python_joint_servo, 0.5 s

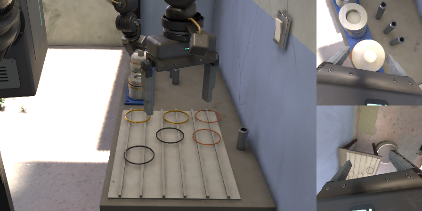R joints 149 51 -137 120 -77 30 -137, 418 -402 409, 0 0 -100, -97 -26 0, 110. L joints 93 68 -120 105 -59 -37 -8, 491 568 139, 35 39 -85, 75 -67 0, 106. Torso joints 830. Base. Camera 270 -943 700, 17 86 -47, 98 -19 2
right.servo_j([2.607, 0.897, -2.394, 2.100, -1.340, 0.529, -2.400])
right.gripper.move(0.110)
left.servo_j([1.616, 1.183, -2.092, 1.830, -1.028, -0.645, -0.140])
left.gripper.move(0.106)
torso.move(0.830)
base.move(0.000, 0.000, 0.000)

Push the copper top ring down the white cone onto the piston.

left.servo_j([1.630, 1.187, -2.083, 1.816, -1.046, -0.605, -0.153])
left.gripper.move(0.096)
